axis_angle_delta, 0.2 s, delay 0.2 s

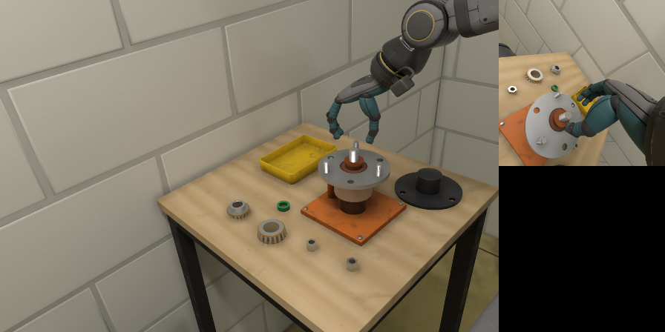R 449 39 168, 0 0 -100, 98 21 0, 44, tips 12 11 104, 21 67 105, 5 68 105. Base. Camera 67 562 504, 69 -52 -51, -65 -75 -12

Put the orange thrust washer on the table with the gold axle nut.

position: -0.1 0.1 -0.6; rotation: 0.08 -0.01 -1.00 0.3; gripper: 4.5; thumb: 0.0 0.0 0.0; index: 0.0 0.0 0.0; middle: 0.0 0.0 0.0
base: 0.0 0.0 0.0
